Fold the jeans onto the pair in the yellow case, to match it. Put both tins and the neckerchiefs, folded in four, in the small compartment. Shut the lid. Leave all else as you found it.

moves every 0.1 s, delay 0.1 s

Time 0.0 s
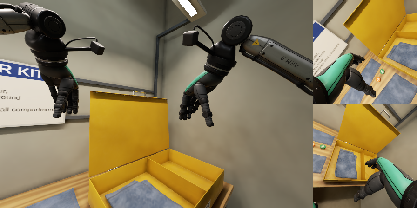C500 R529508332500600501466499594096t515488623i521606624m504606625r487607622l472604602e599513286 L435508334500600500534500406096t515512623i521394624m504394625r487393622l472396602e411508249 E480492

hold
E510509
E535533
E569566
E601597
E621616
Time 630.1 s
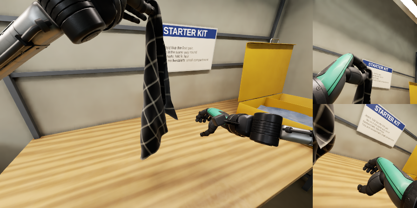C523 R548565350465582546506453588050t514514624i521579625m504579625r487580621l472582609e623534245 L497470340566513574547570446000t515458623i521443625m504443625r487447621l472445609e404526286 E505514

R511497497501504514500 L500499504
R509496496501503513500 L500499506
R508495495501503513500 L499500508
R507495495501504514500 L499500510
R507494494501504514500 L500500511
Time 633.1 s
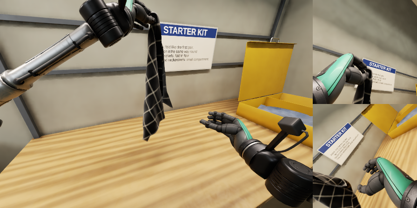C523 R546549338429500571571500571050t514514624i521579625m504579625r487580621l472582609e625560233 L497470364566513574547570446000t515458623i521443625m504443625r487447621l472445609e410528290 E505514

hold
hold
R500500499
hold
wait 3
R491494502502502497500t501504500i500499500m500499500r500498500l500498500
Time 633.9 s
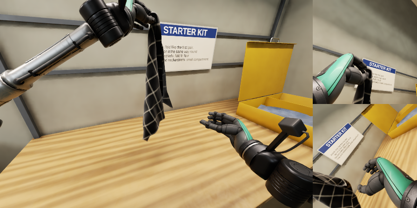C523 R546549337429500571571500571050t514514624i521579625m504579625r487580621l472582609e625560232 L497470364566513574547570446000t515458623i521443625m504443625r487447621l472445609e410528290 E505514

R483488504504503494500t501508500i500496500m500498500r500496500l500496500e486525521
R479487506505504493500t500504500m500496500e481533525
R481489508505505493500t500506499m500498499r500495500l500495500e478531526
R481491508505505493500t500501500i500498500m500498500r500498500l500499500e478525527
R480492509505504493500t500503500i500495500m500495500r500495500l500495500e478518526
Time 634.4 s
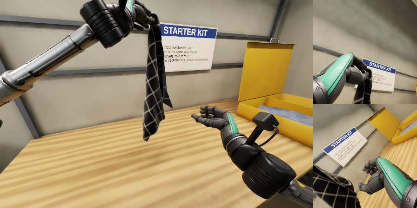C523 R536544341435502576575485564039t515522624i521575625m504576625r487574621l472576609e616574245 L497470364566513574547570446000t515458623i521443625m504443625r487447621l472445609e410528290 E505514

R480495510505504493500i500495500m500496501e478514525
R480496510505504494500t500503500i500495500m500495500r500496500e478511523
R480499511503503496500t500503500m500499500
R481500513t501509498i500495499m500498499r500498500l500498500
R481502516t499500500i500499500m500499500
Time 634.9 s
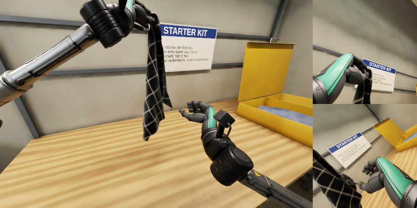C523 R526543347440503580577474559028t515526624i521568625m504571625r487570621l472572609e604580257 L497470364566513574547570446000t515458623i521443625m504443625r487447621l472445609e410528290 E505514

R483503516t500505499i500496499m500497500
R489502510t499497501i500501500m500499500
Rt500502500i500499500
Rt500497501i500502501
hold
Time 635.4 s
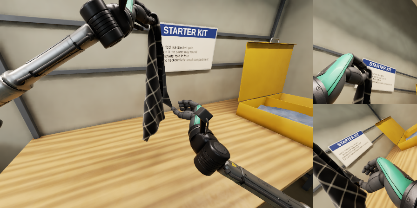C523 R521543352440503580577474559025t515528624i521567625m504569625r487569621l472571609e599582262 L497470364566513574547570446000t515458623i521443625m504443625r487447621l472445609e410528290 E505514

Rm500499500
hold
hold
R501499501
hold
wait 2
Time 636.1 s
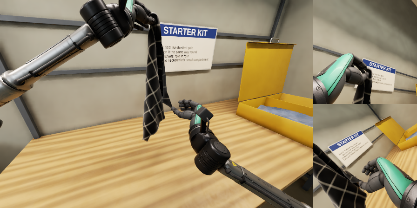C523 R521543352440503580577475559027t515526625i521568626m504568625r487569621l472571609e599582261 L497470364566513574547570446000t515458623i521443625m504443625r487447621l472445609e410528290 E505514

R496499506
R493499512t500501500i500499500r500499500l500499500e492497510
R491499515
R490499514t500502500i500498500m500498501r500498500l501498500
R490499513t500504499i500497499m500499500
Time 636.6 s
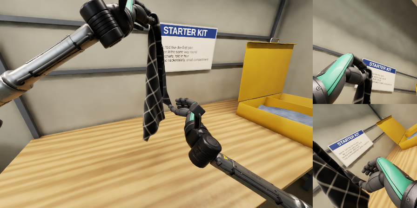C523 R518543358440503580577475559026t515527624i521567626m504568625r487568621l472570609e595582266 L497470364566513574547570446000t515458623i521443625m504443625r487447621l472445609e410528290 E505514

R490499512t500502500i500498500m500498500r500498500l500498500
R490500512
R491500511l500499500
R494500507
hold
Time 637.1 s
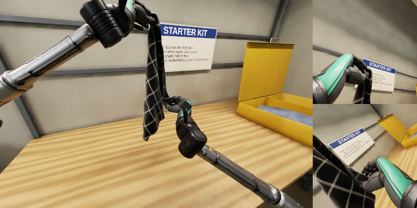C523 R513543364440503580577475559022t515529624i521565626m504566625r487566621l472568609e589582270 L497470364566513574547570446000t515458623i521443625m504443625r487447621l472445609e410528290 E505514

hold
hold
hold
hold
hold
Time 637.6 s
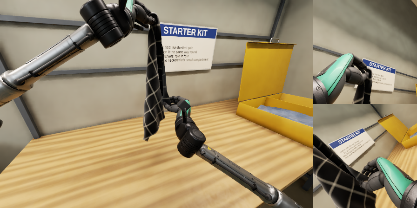C523 R513543364440503580577475559022t515528624i521565626m504566625r487566621l473568609e589582270 L497470364566513574547570446000t515458623i521443625m504443625r487447621l472445609e410528290 E505514

hold
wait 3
R500499499t500503500i500498500m500497500r500497500l500497500
R500498498t500504499i500497499m500499500r500494500l500494500
Rt500502500i500497500m500498500r500499500l500498500
R500498499t500504500i500495500m500495500r500495500l500495500
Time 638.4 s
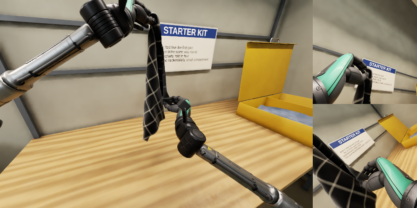C523 R513543364440503580577475559017t515531624i521563625m504564625r487562621l472564609e589582270 L497470364566513574547570446000t515458623i521443625m504443625r487447621l472445609e410528290 E505514

R500498499
R500498499t500504500i500496500m500495500
Rt500505499i500496499m500499500r500495500l500495500
Rt501513496i500492498m500497499r500495500l500495500
Rt502519493i499489496m500495498r500495500l500495500
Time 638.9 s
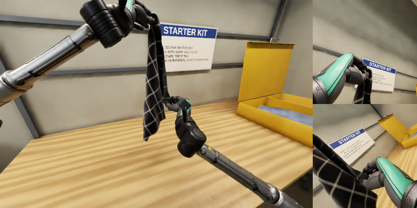C523 R513542363440503580577474559006t515537624i521557625m504559625r487556622l472558610e589582270 L497470364566513574547570446000t515458623i521443625m504443625r487447621l472445609e410528290 E505514

Rt502517493i499491496
Ri499491496m500496498r500498500
Rt502514494i500490496l500499500
hold
hold
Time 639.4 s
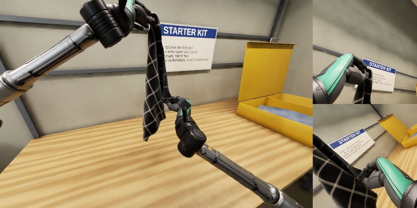C523 R513542363440503580577474559000t515544622i521555625m504554623r487552622l472554609e589582270 L497470364566513574547570446000t515458623i521443625m504443625r487447621l472445609e410528290 E505514

Rr500499500
hold
hold
hold
hold
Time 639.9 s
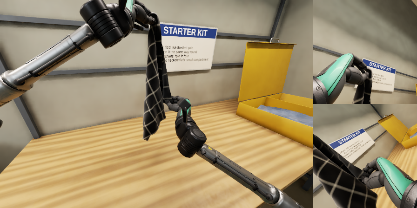C523 R513542363440503580577474559000t515544621i522555625m504554623r487551622l472554609e589582270 L497470364566513574547570446000t515458623i521443625m504443625r487447621l472445609e410528290 E505514

Ri498489496
hold
Rl500499500
Rt503513495
Rm501498500
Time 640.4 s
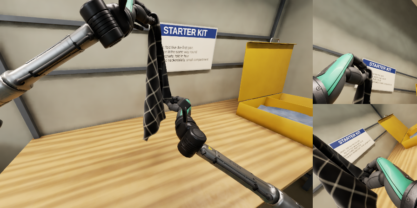C523 R513542363440503580577474559000t514544622i521555625m504554623r487551622l472553609e589582270 L497470364566513574547570446000t515458623i521443625m504443625r487447621l472445609e410528290 E505514

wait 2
Rt503513494i499488496m500497499r500499500
hold
Rt503514494l500499500
hold
Ri499488495
R500499499500500499500 L499500500
R500497495500500496500 L496501500500500502500
R500495492499500493500e508491501 L493502501500500504500
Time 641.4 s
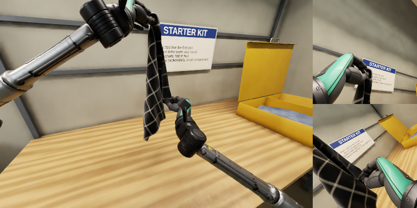C523 R513542363440504580576473559000t514544622i521555625m504553624r487550622l472552609e589581270 L497470364566513574547570446000t515458623i521443625m504443625r487447621l472445609e409528289 E505514

R500493490499501492500m500497499e509490502 L492502501501500505500
R501492489500501492500 L491502501501500505500
R502493489500500492500 L490504502501500505500
R502492488500500491500t503515494r500499500 L489504503501500505500
R502492486500501490500 L488505504500500506500
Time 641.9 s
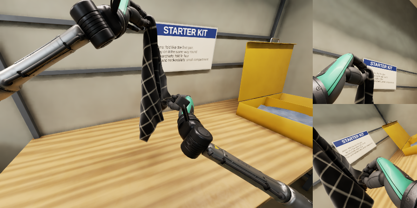C523 R514539358442513580572463558000t514544622i521555625m504553624r487550622l472552609e594577270 L492472365564518575540575447000t515458623i521443625m504443625r487447621l472445609e405528286 E505514

R502491485499501489500 L487505504500500506500
R502490484499501489500 L486505504501500506500
R503489484500501489500l501499500e510486500 L486506504501500507500
R503490484500501489500 L486506504501500507500
R503489485499501489500 L487505504501500506500
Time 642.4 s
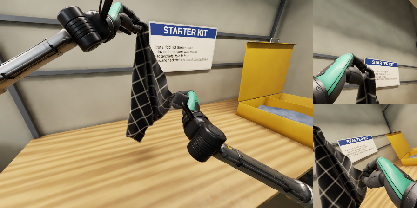C523 R516535349448525582565449557000t514544622i521555625m504553624r487549621l472551610e598571270 L485476368562525575531580448000t515458623i521443625m504443625r487447621l472445609e399529282 E505514

R501489486499500490500 L488507504501500506500
R501489487500500491500 L489507504501500505500
R501489488500501491500 L491508503501500505500
R501489489499501492500 L491508503501500505500
R501489489499500492500 L491508503500500505500
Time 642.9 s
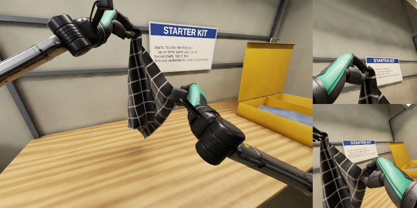C523 R517530342454535582556439557000t514544622i521555625m504553624r487549621l473551609e600565271 L479480370559529576523584450000t515458623i521443625m504443625r487447621l472445609e395530279 E505514

R501489489500500491500 L491508503500500505500
R500487489500501491500e502485504 L492508502501500505500e493499493
R500487489499501492500e501484505 L492509502501500505500e493499492
R499487489499501491500 L491509501501500505500
R498487489500501491500 L492510501501501505500
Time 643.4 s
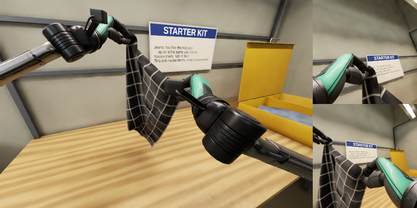C523 R517524336461542582546432557000t514544622i521555625m504553624r487549621l473551609e601558273 L474485372556534576515586451000t515458623i521443625m504443625r487447621l472445609e392530276 E505514

R498486489500500491500 L492511501501500506500
R498486489499500490500 L493511501500500506500
R498485489499501490500 L493511500500500506500
R497485489500501490500 L493511500501500506500
R497486490500501490500 L493511501501500505500
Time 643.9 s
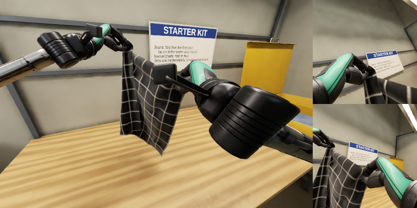C523 R516517330471549582534425557000t514545622i521555625m504553624r487549621l473551609e598550277 L470491372552539576505588452000t515458623i521443625m504443625r487447621l472445609e389531272 E505514

R497487491499501490500 L493510501501500505500
R498487492499500491500e498482503 L494510500501500506500
R497487492500500491500 L494509499501500506500
R497488492500501491500i499487495 L495508498501500505500
R496488492500501491500 L496508498500500505500
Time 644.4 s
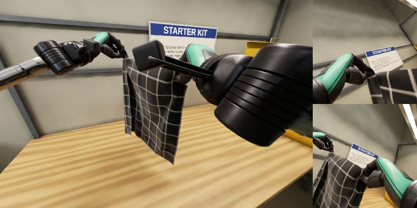C523 R515510326481554582521420557000t514545622i521555625m504553624r487549621l473551609e596541279 L466497372548542577496589454000t516458623i521443625m504443624r487447621l472445609e386532269 E505514

R495489492499501491500 L495509498500500506500
R494489492499501490500 L496508497501501506500
R494489493500500490500 L496508496501501505500
R495490494500500492500 L496508497501500505500
R497494497500500495500
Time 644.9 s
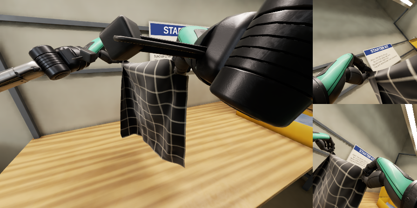C523 R513504322492557582507418557000t514545622i522555626m504553624r487549621l473551609e591533281 L464502371544546577487588455000t516458623i521443625m504443624r487447621l472445609e384533266 E505514

hold
R500500500500500500500 Li500503499m500501500
hold
hold
L500500499
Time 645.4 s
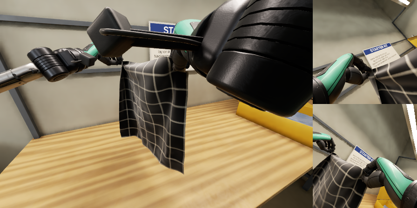C523 R512504321494557582505418557000t514545622i522555626m504553624r487549621l473551609e591533281 L464502371543546578486588455000t516458623i521443625m504444625r487447621l472445609e384533266 E505514

hold
hold
R500499500
hold
hold
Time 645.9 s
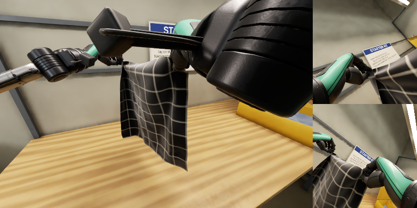C523 R512503322494557582505418557000t514545622i522555626m504553624r487549621l473551609e591533281 L464503371543546578486588455000t516458623i521443625m504444625r487447621l472445609e384533266 E505514

hold
hold
hold
hold
hold
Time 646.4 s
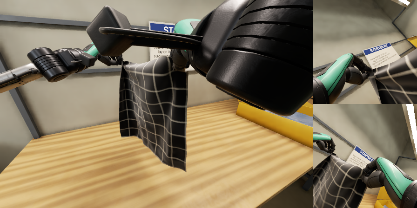C523 R512503322494557582505418557000t514545622i522555626m504553624r487549621l473551609e591533281 L464503371543546578486588455000t516458623i521443625m504444625r487447621l472445609e384533266 E505514

hold
hold
hold
hold
hold
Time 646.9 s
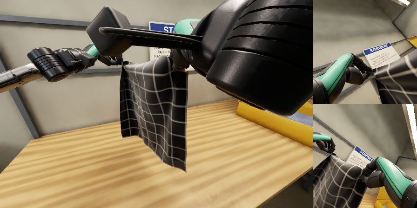C523 R512503322494557582505418557000t514545622i522555626m504553624r487549621l473551609e591533281 L464503371543546578486588455000t516458623i521443625m504444625r487447621l472445609e384533266 E505514

hold
hold
hold
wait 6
B500500499
B500497494
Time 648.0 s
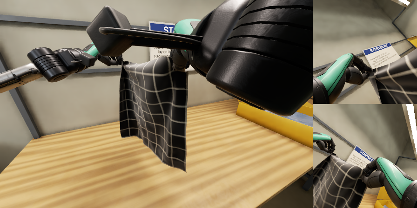C523 R512503322494557582505418557000t514545622i522555626m504553624r487549621l473551609e591533281 L464503371543546578486588455000t516458623i521443625m504444625r487447621l472445609e384533266 E505514

B500490481
B500481466
B499473451
B499466440
B499463434
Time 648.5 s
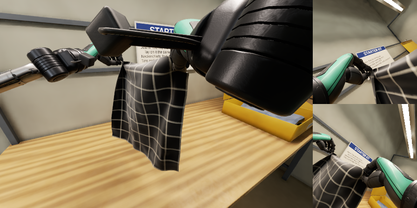C523 R512503322494557582505418557000t514545622i522555626m504553624r487549621l473551609e595532279 L464503371543546578486588455000t516458623i521443625m504444625r487447621l472445609e388533268 E505514

Lt500496499 B498462432
B498464434
B499468441
Li500504499r500501500 B499475453
Ll500501500 B499482467
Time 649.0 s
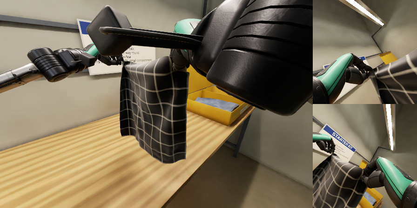C523 R512503322494557582505418557000t514545622i522555626m504553624r487549621l473551609e592533280 L464502371543546578486588455000t516458623i521443625m504444625r487447621l472445609e385533267 E505514

B500491484
Lt500495498
Lm500501500
hold
hold
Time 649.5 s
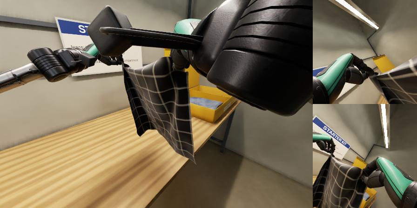C523 R512503322494557582505418557000t514545622i522555626m504553624r487549621l473551609e591533281 L464503371543546578486588455000t515458623i521444625m504444625r487448621l472446609e385533266 E505514

hold
hold
hold
hold
hold
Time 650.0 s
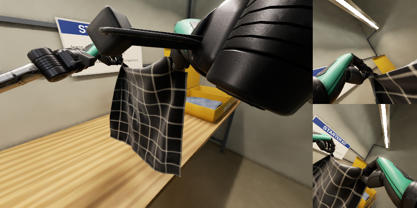C523 R512503322494557582505418557000t514545622i522555626m504553624r487549621l473551609e591533281 L464503371543546578486588455000t515458623i521444625m504445625r487448621l472446609e384533266 E505514

hold
hold
hold
hold
hold
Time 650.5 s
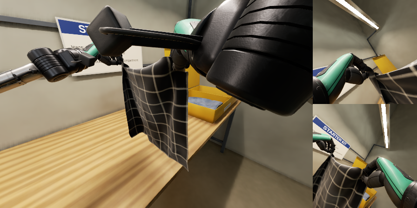C523 R512503322494557582505418557000t514545622i522555626m504553624r487549621l473551609e591533281 L464503371543546578486588455000t515458623i521444625m504445625r487448621l472446609e384533266 E505514

hold
Le501507502
Le502512505
Le503516507
Le504517508
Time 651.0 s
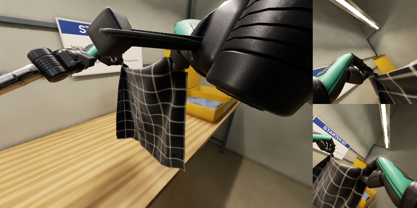C523 R512504322494557582505418557000t514545622i522555626m504553624r487549621l473551609e591533281 L464503371543546578486588455000t515458623i521444625m504445625r487448621l472446609e385537268 E505514

Le505519509
Le506518509
Le507519509
Le508520509
Le510522510
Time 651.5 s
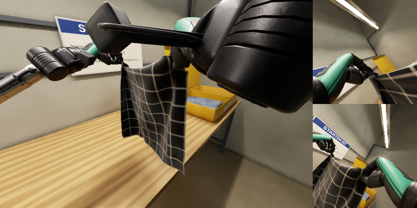C523 R512503321494557582505418557000t514545622i522555626m504553624r487549621l473551609e591532281 L464502371543546578486588455000t515458623i521444625m504445625r487448621l472446609e388547272 E505514

L501500500e513523511
R500500500 L501501500500501500500e512520509
R500503499 L500502501500504501500e504509502
R500505498499500500500 L498504501499507502500e497498497
R500505499499501500500 L497503500499509502500
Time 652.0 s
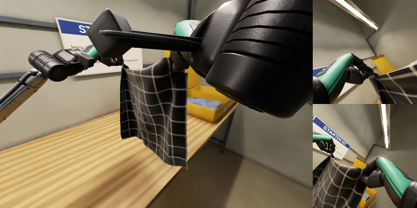C523 R512505321494557582505418557000t514545622i522555626m504553624r487549621l473551609e591533281 L464504371546547576483588456000t515458623i521444625m504445625r487448621l472446609e391554275 E505514

R500505499 L497504500499509501500
R500506498499501500500 L497504501499508501500
R501506498 L498504502499508502500
R501505499 L498504502499509502500
R501505499499500500500 L498503501499509501500e501499502
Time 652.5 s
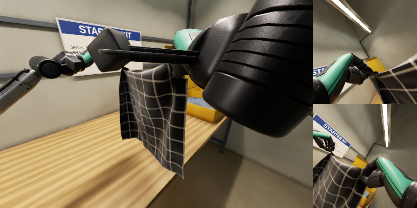C523 R513508321495558581506419558000t514545622i522555626m504553624r487549621l473551609e591534282 L463506371555550566473586457000t515458623i521444625m504445625r487448621l472446609e390552274 E505514

R500505499 L498504501498509501500
R500505499499501501500 L498504501499509502500
R500505499 L498504501499509502500
R500506498499501500500 L498505501499508501500
R500506498 L499504501499508501500
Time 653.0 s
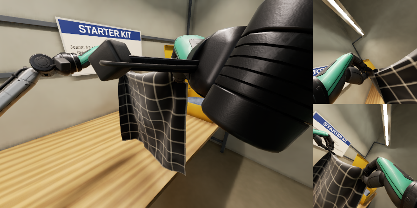C523 R513510320495559580507420559000t514545622i522555626m504553624r487549621l473551609e591535282 L462508371564553555464584461000t515458623i521444625m504445625r487448621l472446609e392554276 E505514

R500505498 L499504501499509502500
R500505499499501500500 L498504501498509502500
R500505499 L499504501498509502500
R500505499 L498504501499509502500
R501505499499500500500 L498503501499507501500e506497506
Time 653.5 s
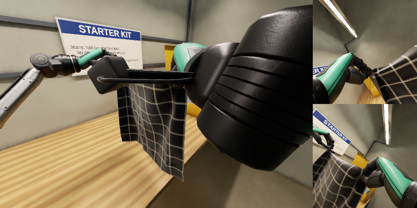C523 R513514320496560580508421560000t514545622i522555626m504553624r487549621l473551609e591537282 L461511372571557543455582465000t515458623i521444625m504445625r487448621l472446609e398555281 E505514

L500502500500504500500
hold
hold
hold
hold
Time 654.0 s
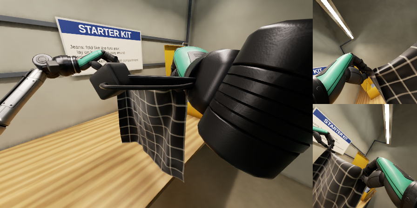C523 R513515320496561579508421561000t514545622i522555626m504553624r487549621l473551609e591537282 L461512372572557539453582468000t515458623i521444625m504445625r487448621l472446609e398554282 E505514

R500500499 E499502
E492515
E483533
E479543
E483535
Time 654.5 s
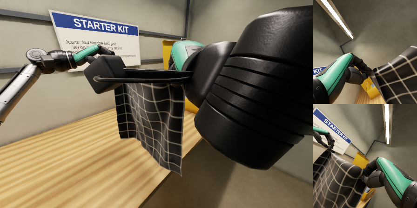C527 R509513320493561579505421561000t514545622i522555626m504553624r487549621l473551609e588535286 L456510370571557542454582466000t515458623i521444625m504445625r487448621l472446609e396552278 E503519

hold
hold
hold
hold
hold
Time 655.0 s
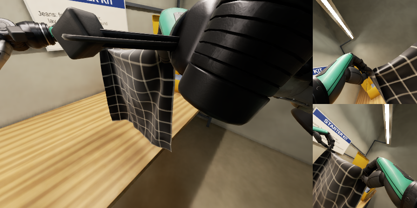C533 R505511321490561578503421562000t514545622i522555626m504553624r487549621l473551609e586533290 L449508369569557545456582464000t515458623i521444625m504445625r487448621l472446609e394550274 E500524

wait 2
R500507500499500500500 L500507500499500501500
R500514500 L500514500
R500517500498500500500e504507499 L500517500499500501500
R500516500e503504498 L500516499499500501500
R500516500498501500500 L500516499499500501500
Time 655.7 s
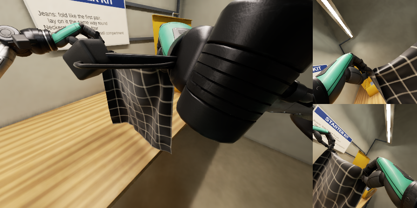C533 R505517321490563577503423563000t514545622i522555626m504553624r487549621l473551609e587536290 L449514369568559544455581462000t515458623i521444625m504445625r487448621l472446609e393553272 E500524

R500515500498500500500 L500515500499500501500
R500514500498500500500 L500515500
R501514500498500500500 L500514500499501502500
R501514501498500500500t503515494 L500513500
R501512501498500501500 L500512501499500501500
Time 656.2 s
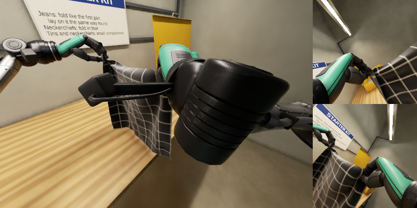C533 R505526321490566575503425566000t514545622i522555626m504553624r487549621l473551609e588540289 L449523369567561543453579462000t515458623i521444625m504445625r487448621l472446609e393556271 E500524

R501511501 L501512501499500501500
R501511502498501500500m500496499r500499500 L502511502499500502500
R503511503 L503510504
R504510504498501500500 L504510505499500501500
R505509505t503515493i498486495m501496498l500499500 L506510506499500501500
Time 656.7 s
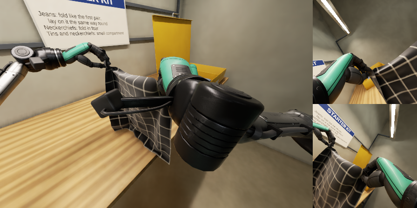C533 R506532323490568573504427568000t515545622i522555626m503553625r487548621l473551609e590544288 L450529370565563542451577460000t515458623i521444625m504445625r487448621l472446609e393558271 E500524

R505509506499501500500e508502496 L506509507499500501500
R506510506498501500500 L506509507499499501500
R506510506 L506509507499498501500e502499502
R507510507498500500500m500496498 L507510508e502499503
R508510509497500500500 L508510509499499501500e505501504
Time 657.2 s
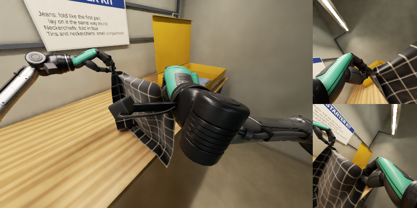C533 R509537327491570571505429571000t515545622i522555626m504553624r487548621l473550609e594546286 L453534375564565542450576458000t515458623i521444625m504445625r487448621l472446609e395558273 E500524

R508510510497501500500 L509510509499499501500e506502506
R508508510498501500500 L509508510499498501500
R508508510498501500500t503516493 L509509510
R509506510498501501500 L509507510499498500500
R509506509498500501500 L509506509
